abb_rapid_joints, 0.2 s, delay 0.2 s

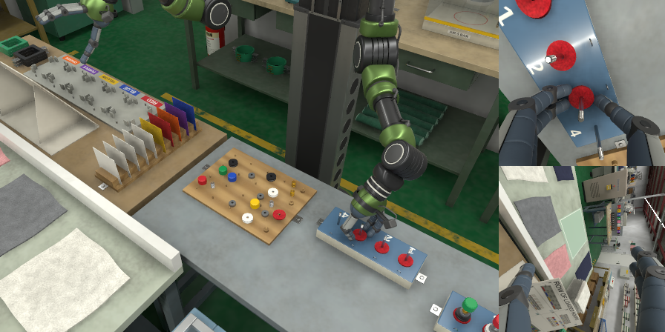R joints 14 15 117 0 -109 0, 648 -363 402, 87 -22 -44, 43 -11 90, 126, tips 0 -75 146, 12 74 147, -12 74 147. L joints 39 5 78 39 -70 103, 462 446 41, 0 1 -100, 88 -48 0, 32, tips 0 26 145, 12 -22 147, -12 -24 147. Torso joints 819. Base. Camera 1138 626 897, -56 -45 -69, -61 79 -1
T_ROB_R: MoveAbsJ [14.1,15.5,117.3,0.1,-108.7,-0.1], vmax, fine, tool0;
T_ROB_R: g_MoveTo 126.1;
T_ROB_R: Set_thumb [0.0,-74.9,145.6];
T_ROB_R: Set_index [11.5,73.7,146.7];
T_ROB_R: Set_middle [-11.5,73.7,146.7];
T_ROB_L: MoveAbsJ [39.0,5.5,78.0,38.8,-70.5,103.3], vmax, fine, tool0;
T_ROB_L: g_MoveTo 31.6;
T_ROB_L: Set_thumb [0.0,25.8,145.3];
T_ROB_L: Set_index [11.5,-22.2,146.6];
T_ROB_L: Set_middle [-11.5,-23.7,146.6];
Set_torso [818.7];
Set_base [0.0,0.0,0.0];

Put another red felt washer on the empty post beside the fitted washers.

T_ROB_R: Set_index [11.5,73.6,146.8];
T_ROB_R: Set_middle [-11.5,73.6,146.8];
T_ROB_L: MoveAbsJ [39.0,5.0,80.7,38.4,-72.2,104.7], vmax, fine, tool0;
T_ROB_L: g_MoveTo 39.0;
T_ROB_L: Set_thumb [0.0,29.2,145.3];
T_ROB_L: Set_index [11.5,-24.1,146.7];
T_ROB_L: Set_middle [-11.5,-28.2,147.6];
